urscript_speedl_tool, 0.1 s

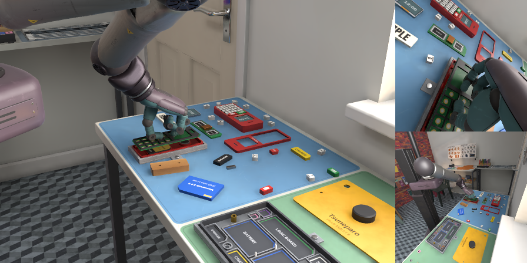R -68 423 886, 0 100 0, 91 0 42, 8, tips 18 31 107, 18 62 108, 6 45 63, -10 42 56, -22 42 51. Base. Camera 450, 0 41 91, 100 0 0

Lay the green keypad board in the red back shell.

speedl(in_tool([0.003, -0.001, 0.021, 0.00, 0.00, 0.00]), a=5)
rq_move(255)
set_thumb([0.000, 0.000, 0.000])
set_index([0.000, 0.000, 0.000])
set_middle([0.000, 0.000, 0.000])
set_ring([0.000, 0.000, 0.000])
set_little([0.000, 0.000, 0.000])
set_base([0.000, 0.000, 0.00])
